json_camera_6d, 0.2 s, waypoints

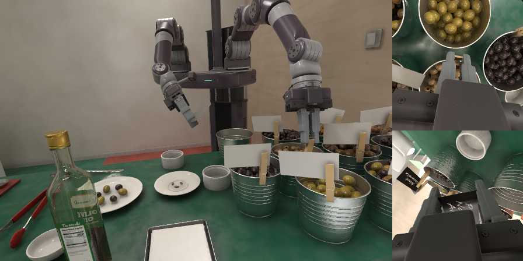R -15 -35 715, 51 79 -35, 18 30 94, 55. L 279 20 527, 0 99 -12, -99 1 11, 12. Camera 376, -7 -95 -29
{"right": {"position": [-0.015, -0.035, 0.715], "rotation": [-0.842, 0.539, -0.006, 0.182, 0.296, 0.938], "gripper": 0.055}, "left": {"position": [0.279, 0.020, 0.527], "rotation": [-0.106, -0.116, -0.988, -0.994, 0.012, 0.106], "gripper": 0.012}}

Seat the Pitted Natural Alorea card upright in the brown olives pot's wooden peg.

{"right": {"position": [-0.015, -0.035, 0.714], "rotation": [-0.842, 0.539, -0.006, 0.182, 0.295, 0.938], "gripper": 0.054}, "left": {"position": [0.279, 0.024, 0.529], "rotation": [-0.107, -0.111, -0.988, -0.994, 0.011, 0.107], "gripper": 0.004}}
